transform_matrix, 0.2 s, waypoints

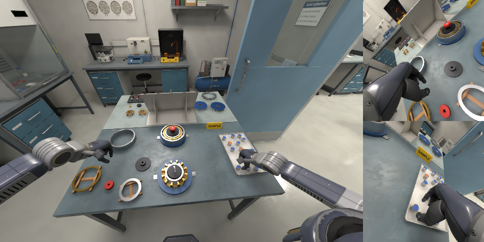R 443 -366 62, 0 0 -100, 99 -14 0, 19, tips 15 23 124, 15 71 126, 7 44 74, -10 40 66, -22 39 60. L 461 312 174, 0 0 -100, -99 17 0, 6, tips 15 -32 125, 16 -62 125, 6 -44 74, -10 -40 66, -22 -39 60. Base. Camera 117 -6 681, 75 -6 -65, -8 -100 0
right matrix: 0.136 0.991 0.003 0.443 0.991 -0.136 0.000 -0.366 0.001 0.003 -1.000 0.062; gripper: 0.019; thumb: 0.015 0.023 0.124; index: 0.015 0.071 0.126; middle: 0.007 0.044 0.074; ring: -0.010 0.040 0.066; little: -0.022 0.039 0.060
left matrix: -0.169 -0.986 -0.003 0.461 -0.986 0.169 -0.001 0.312 0.002 0.003 -1.000 0.174; gripper: 0.006; thumb: 0.015 -0.032 0.125; index: 0.016 -0.062 0.125; middle: 0.006 -0.044 0.074; ring: -0.010 -0.040 0.066; little: -0.022 -0.039 0.060
base: 0.000 0.000 0.000

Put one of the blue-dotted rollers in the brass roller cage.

right matrix: 0.135 0.991 0.003 0.443 0.991 -0.135 -0.001 -0.366 0.000 0.003 -1.000 0.062; thumb: 0.015 0.024 0.124; middle: 0.007 0.044 0.073; little: -0.021 0.039 0.060
left matrix: -0.169 -0.986 -0.003 0.460 -0.986 0.169 -0.001 0.311 0.001 0.003 -1.000 0.174; gripper: 0.005; thumb: 0.015 -0.032 0.124; index: 0.015 -0.061 0.125
